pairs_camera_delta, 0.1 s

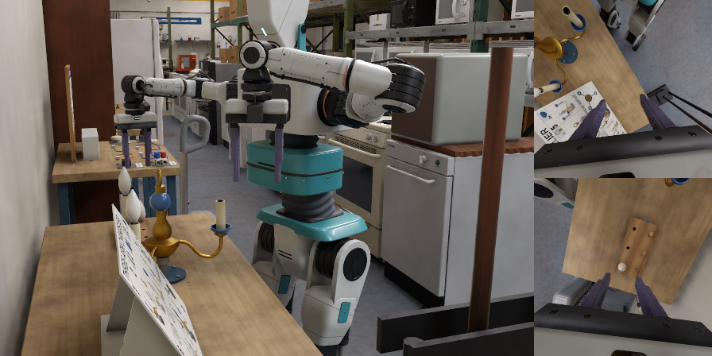R -429 -48 1887, 1 98 22, -89 10 -45, 58. L -22 -4 1239, 0 98 22, 99 2 -10, 78. Base. Camera 597, 0 -98 -22

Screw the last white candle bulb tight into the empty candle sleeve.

R: position x=-2 y=+54 z=+23 rotation rx=+0.3 ry=-4.0 rz=-0.5 | L: position x=+0 y=+0 z=+0
